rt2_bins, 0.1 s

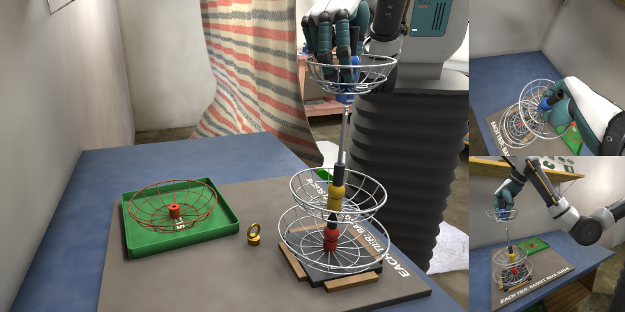R 620 -200 1208, 8 16 -98, 90 -44 0, 15, tips 15 31 124, 25 61 126, 5 62 125, -10 43 56, -22 42 50. Base. Camera 1127 -207 1290, -87 -29 -40, -31 95 -2

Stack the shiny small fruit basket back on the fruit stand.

0 128 128 126 128 128 128 255 128 128 128 128 128 128 128 128 128 128 128 128 128 128 128 128 128 128
